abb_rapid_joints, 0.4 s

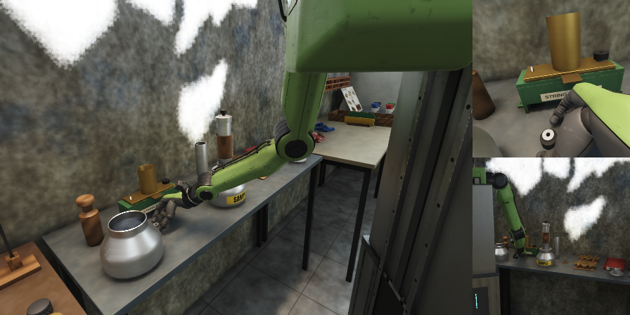R joints -4 18 65 -10 78, 481 -322 18, 53 39 -76, 59 -81 0, 29, tips 15 16 124, 15 77 125, 6 44 74, -10 40 66. Torso joints 917. Base. Camera 170 320 480, 8 -94 -34, -100 -7 -2
MoveAbsJ [-4.2,17.9,64.5,-9.6,77.9], vmax, fine, tool0;
g_MoveTo 29.1;
Set_thumb [15.2,16.2,124.3];
Set_index [15.0,77.0,125.3];
Set_middle [6.0,43.6,74.1];
Set_ring [-10.0,40.4,66.2];
Set_torso [916.9];
Set_base [0.0,0.0,0.0];

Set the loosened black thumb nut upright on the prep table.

MoveAbsJ [-3.6,17.7,62.9,-8.6,77.6], vmax, fine, tool0;
g_MoveTo 27.6;
Set_thumb [15.3,18.7,124.3];
Set_index [15.0,75.0,125.3];
Set_middle [6.4,43.5,73.9];
Set_ring [-10.0,40.4,66.3];
